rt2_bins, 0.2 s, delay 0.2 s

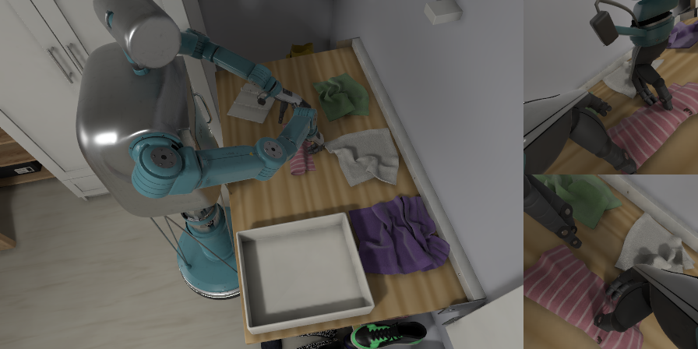R 451 88 807, -46 15 -87, 88 -6 -47, 40, tips 15 19 125, 21 74 125, 4 74 125. L 441 203 852, 2 -21 -98, -99 16 -5, 94, tips 15 8 124, 22 -102 125, 5 -101 126. Base. Camera 257 -713 1915, 1 55 -84, 98 -18 -11

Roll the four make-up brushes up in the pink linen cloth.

0 128 128 128 128 128 128 149 128 128 127 128 128 128 128 128 128 127 125 128 128 128 130 9 128 127 128 127 128 128 128 129 128 128 128 128
